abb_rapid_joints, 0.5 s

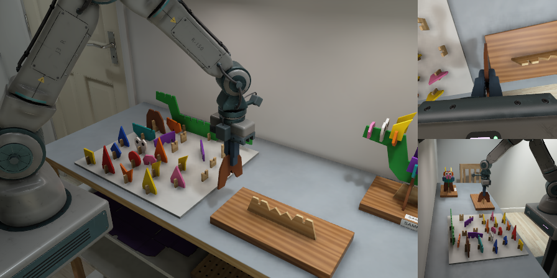R joints 31 30 -8 108 6 43 -33, 446 -294 146, 0 1 -100, -17 -99 -1, 5. Torso joints 519. Base. Camera -261 -702 653, 73 49 -48, 55 -83 -2
MoveAbsJ [31.4,29.8,-7.8,107.7,6.3,43.1,-33.0], vmax, fine, tool0;
g_MoveTo 5.5;
Set_torso [519.1];
Set_base [0.0,0.0,0.0];

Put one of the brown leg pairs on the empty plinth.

MoveAbsJ [43.1,36.6,-7.6,91.5,5.9,52.4,-46.5], vmax, fine, tool0;
g_MoveTo 0.1;
Set_base [-0.1,0.0,0.0];
